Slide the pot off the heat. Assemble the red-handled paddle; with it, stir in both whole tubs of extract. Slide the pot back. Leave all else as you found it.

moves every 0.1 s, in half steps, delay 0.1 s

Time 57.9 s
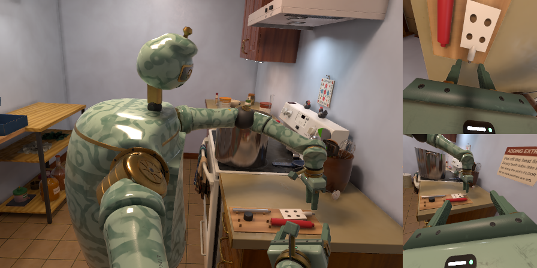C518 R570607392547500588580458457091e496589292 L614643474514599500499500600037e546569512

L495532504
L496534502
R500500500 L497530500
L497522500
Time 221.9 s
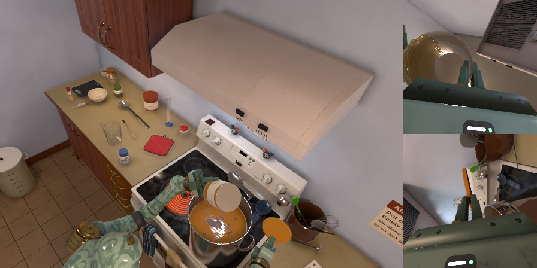C544 R588756369552526581486597478009e562778262 L533728417577442473468428562007e442809412

L501498496502500502500
L503500493507500503500
L504502491509500504500
L506502491509500506500
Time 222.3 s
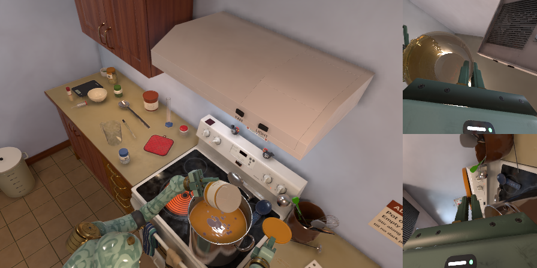C544 R588755369552526581486597478009e562778262 L534728416578444471469426559007e441808414

L506502491509500506500
L506502491509500504500
L506502491511500504500
L506504491511500506500
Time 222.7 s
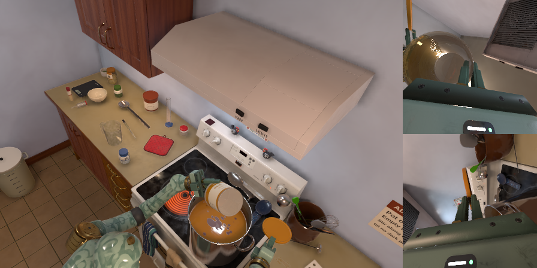C544 R588756369552526581486597478009e562778262 L536729414580451466473419552007e441805416

L506504491511500506500
L506502491509500504500
L507502493509500504500
L507502493509500504500
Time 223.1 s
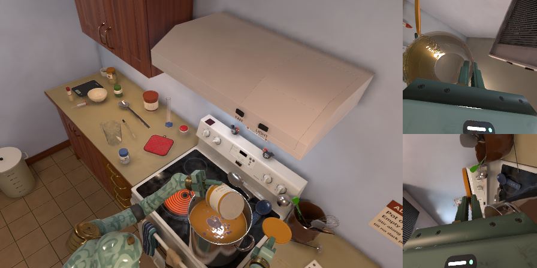C544 R588756369552526581486597478009e562778262 L537730412582457463476415546007e440802419

L505502493509500504500
L503502493507500505500
L503500493507500503500
L503498493504500501500
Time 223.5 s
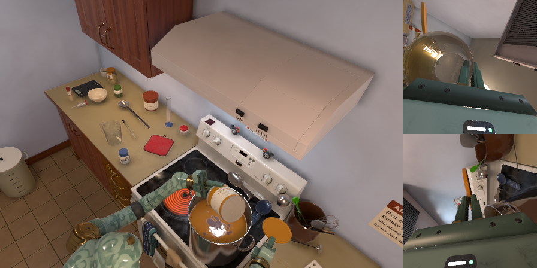C544 R588756369552526581486597478009e562778262 L539730411584462460479411541007e440800421

L501500496504500501500
L500500498
L500500498502500502500
hold
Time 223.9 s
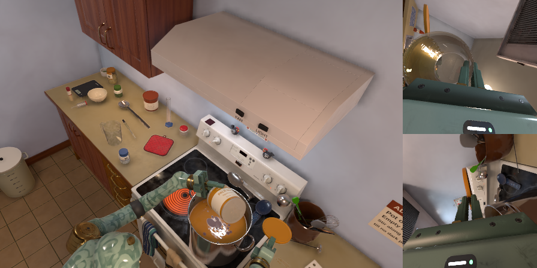C544 R588756369552526581486597478009e562778262 L539731410584464459480410538007e440799422

hold
L498496500498500498500
L498496500496500499500
L496498501496500499500
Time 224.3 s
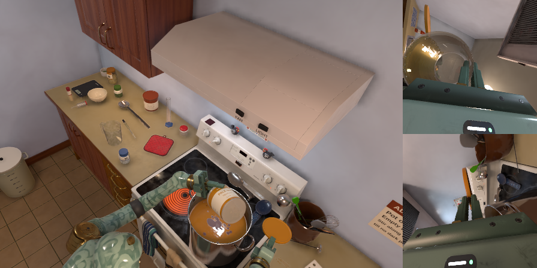C544 R588756369552526581486597478009e562778262 L539730410584464459480410538007e440799422

L494498503495500497500
L495496505493500495500
L495496505493500495500
L493494505493500495500
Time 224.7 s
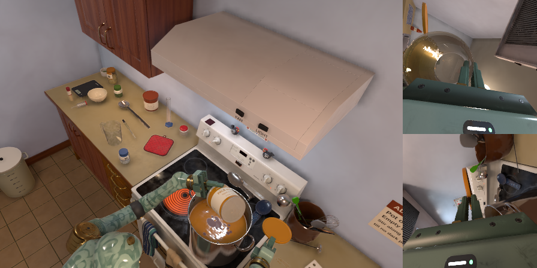C544 R588756369552526581486597478009e562778262 L539730411583461461478412542007e440801420

L493494505491500496500
L491496506489500496500
L491496506489500494500
L493494507491500494500
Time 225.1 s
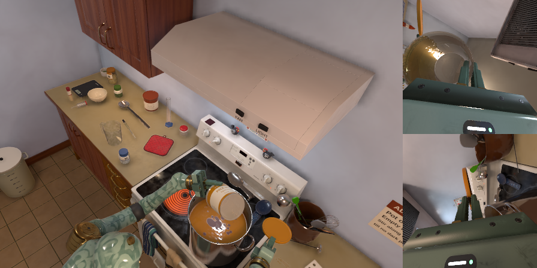C544 R588756369552526581486597478009e562778262 L537729413582456464475416548007e440803418

L493494507491500496500
L493496505491500496500
L494496503493500495500
L496496503495500497500
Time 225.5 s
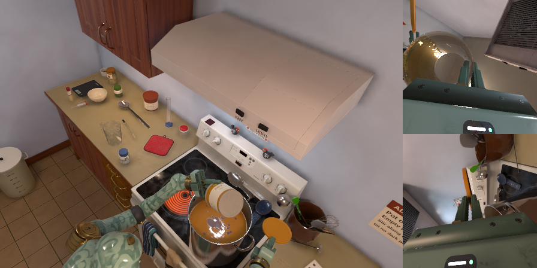C544 R588755369552526581486597478009e562778262 L536729414580450467472420553007e441805416

L496498503496500499500
L496498501
L496498501498500498500
hold
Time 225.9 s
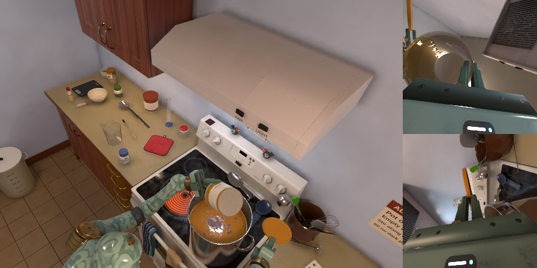C544 R588755369552526581486597478009e562778262 L535728415580449468472422555007e441806416

hold
L500498498502500500500
hold
L500498498
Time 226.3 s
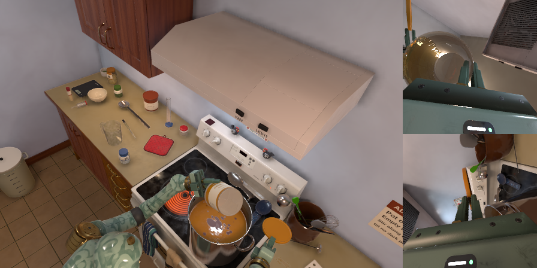C544 R588756369552526581486597478009e562778262 L535728415579449468471421555007e441806416

hold
hold
hold
hold
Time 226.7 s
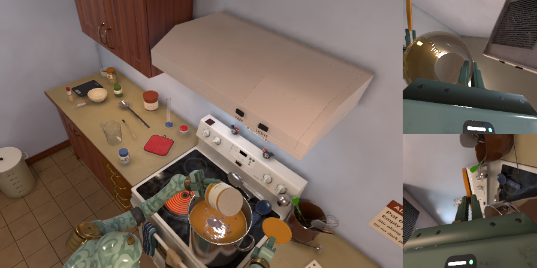C544 R588756369552526581486597478009e562778262 L535728415580449468471421555007e441806416

hold
L500498498500500500500
L500500498502500502500
L501500496505500503500
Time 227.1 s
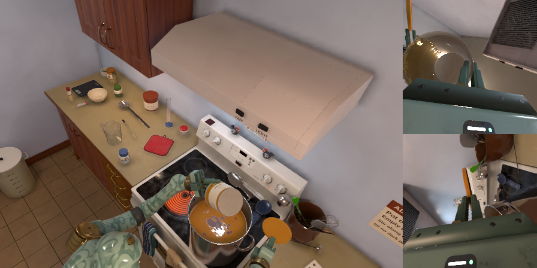C544 R588756369552526581486597478009e562778262 L535728414580449467472421554007e441806416

L503500495505500503500e504508489
L505502493507500503500e506508489
L505502493507500503500e496500501
L505500493509500504500e491496508
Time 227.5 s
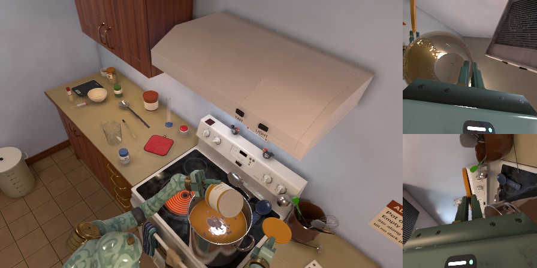C544 R588756369552526581486597478009e562778262 L536729413581453465474418551007e442805416

L505500493509500504500e494494509
L507502493509500504500e494494509
L507502493509500504500e494494509
L505502493509502504500e494494509
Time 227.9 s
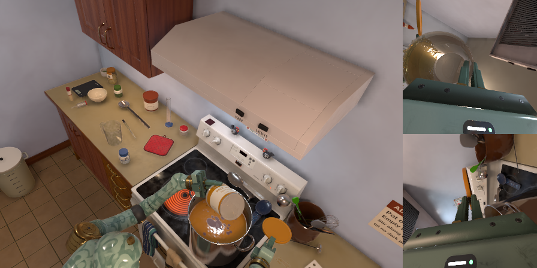C544 R588756369552526581486597478009e562778262 L538730412583459462477413544007e441802418

L505500493507502505500e493496507
L503500493507500503500e493498503
L503500495505500503500e494500501
L501498496505500503500e494500503
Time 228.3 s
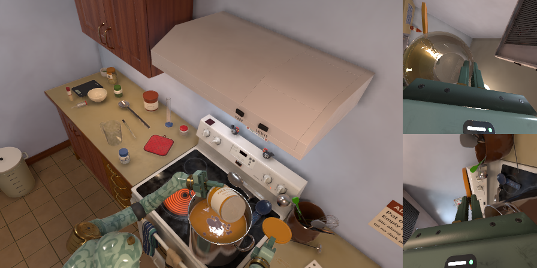C544 R588755369552526581486597478009e562778262 L539730410584463460479411540007e441800420

L501498496e494502503
Le494504501
Le494506499
Le493506497
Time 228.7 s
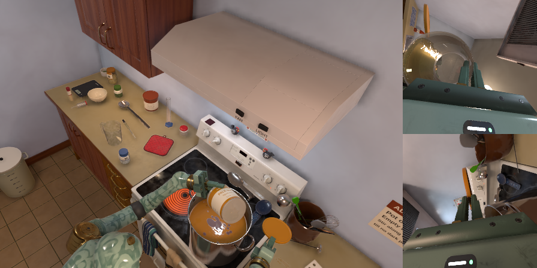C544 R588756369552526581486597478009e562778262 L539731410584464459480410538007e441800420

L498498500e493506497
L498498502498500498500e495508495
L496498503e495512493
L496496503495500497500e495512493
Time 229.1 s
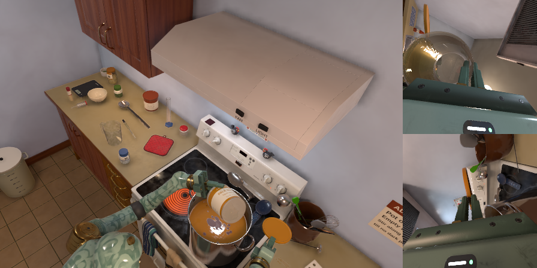C544 R588755369552526581486597478009e562778262 L539731410584463460480410539007e441800420

L494494503493502497500e495514493
L494496503493502497500e496516491
L495496505493500495500e496516489
L493494507491500496500e493518487
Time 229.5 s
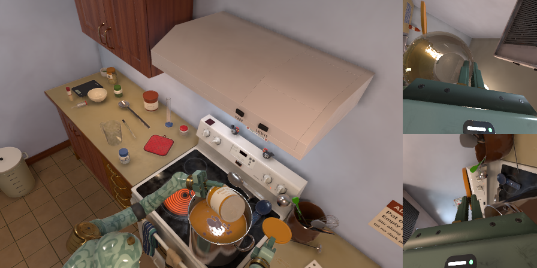C544 R588756369552526581486597478009e562778262 L538730411583460461478413543007e441802418

L491494508489500496500e495518487
L491494508491500494500e495520487
L493496505491500494500e497518486
L495496505491500496500e497516486
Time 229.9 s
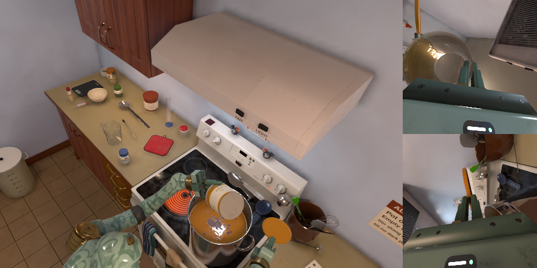C544 R588756369552526581486597478009e562778262 L536729413581453465474418550007e442805416

L495494505493500497500e498514488
L495494505493500497500e496512491
L496496503495500497500e496512491
L496496503495500497500e494512491
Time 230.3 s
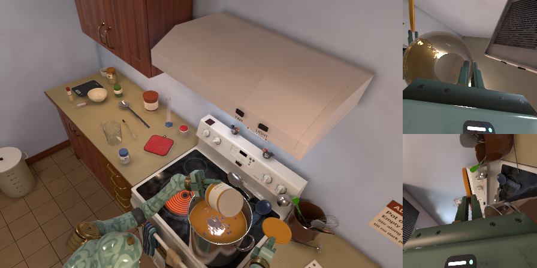C544 R588755369552526581486597478009e562778262 L535729414580450467472420554007e442806414

Le495510495
L496498501e495508495
L498498500e495508497
Le496506499
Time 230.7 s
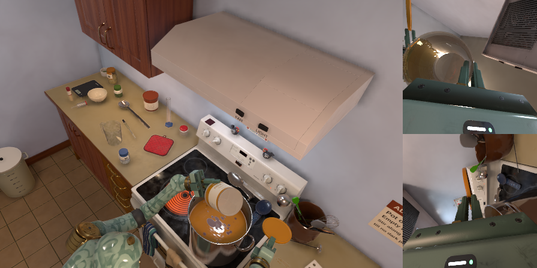C544 R588756369552526581486597478009e562778262 L535729415580449468471422555007e442807414

L502498498e496504499
L502498498502502500500e494504499
L501498496504502501500e494502501
L501500496505500503500e493502503
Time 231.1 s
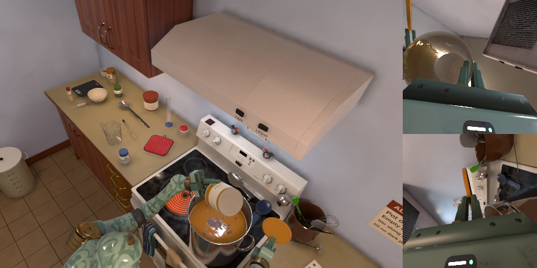C544 R588755369552526581486597478009e562778262 L535729414579449467472421554007e442806414

L503502495505500503500e493500505
L503500495507500503500e493500505
L501500496e494500503
Le494504499
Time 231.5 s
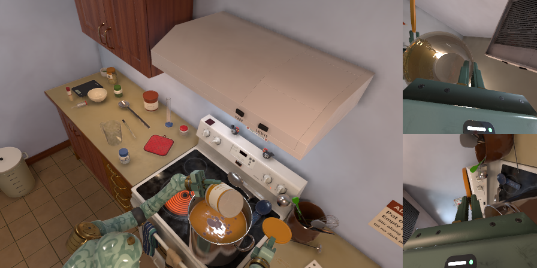C544 R588756369552526581486597478009e562778262 L536729414581452465473418551007e442805416

Le495506497
Le495506497
L500498500e495506497
Le495506497
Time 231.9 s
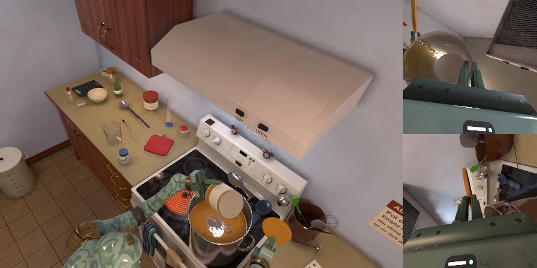C544 R588756369552526581486597478009e562778262 L536729413581452465473418551007e442805416

L500494498505500503500
hold
hold
L502500498502500500500
